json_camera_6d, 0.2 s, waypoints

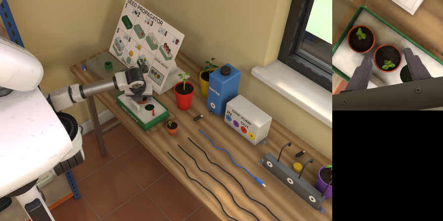R -105 -56 1621, 6 31 95, 100 2 -7, 57. Base. Camera 1217, -2 -68 -74
{"arm": {"position": [-0.105, -0.056, 1.621], "rotation": [0.035, -0.952, 0.305, 0.998, 0.015, -0.066], "gripper": 0.057}, "base": [0.000, 0.000, 0.000]}

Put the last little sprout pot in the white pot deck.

{"arm": {"position": [-0.106, -0.066, 1.611], "rotation": [0.035, -0.952, 0.305, 0.998, 0.015, -0.066], "gripper": 0.057}, "base": [0.000, 0.000, 0.000]}
